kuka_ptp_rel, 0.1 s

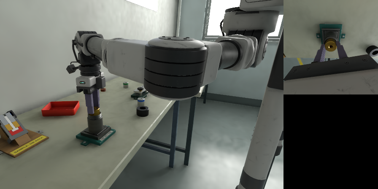R joints -97 87 86 109 91 95 133, 591 320 112, -1 0 -100, 57 -82 0, 36. Torso joints 645. Base. Camera 74 587 356, 68 -66 -33, -70 -72 1

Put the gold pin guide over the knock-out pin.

PTP_REL {A1 -0.08, A2 -0.20, A3 0.31, A4 0.08, A5 0.29, A6 -0.23, A7 0.00}
GRIP(26.0)
